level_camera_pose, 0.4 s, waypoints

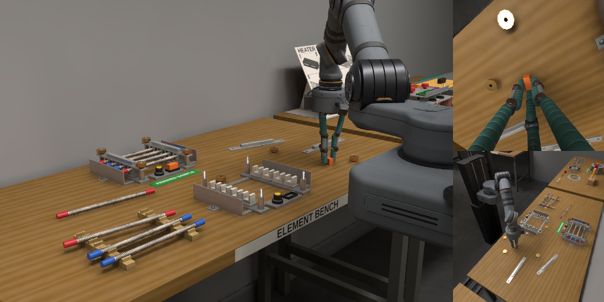R 283 468 1474, 0 100 -1, -57 -1 -82, 17. Base. Camera 487, 0 29 96, 100 1 0
R571617618500600499443499418017 B500500500

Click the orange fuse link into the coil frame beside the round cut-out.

R570601616500600499444499417000
